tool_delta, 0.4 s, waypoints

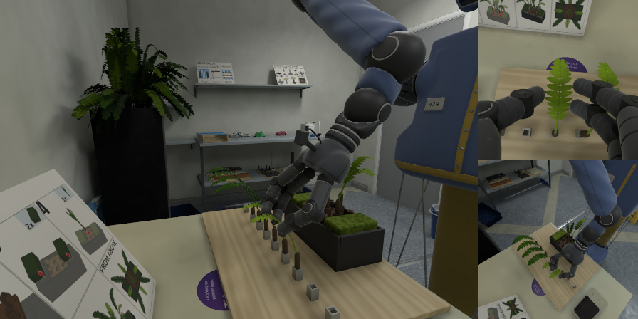R 74 196 425, -63 77 -11, -25 -6 97, 33, tips 0 -28 176, 15 28 178, -15 27 178. Base. Camera 1132, 0 19 98, 100 2 0

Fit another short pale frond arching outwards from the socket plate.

R505503491501502501485t500507498i500496499m500494499 B500500500
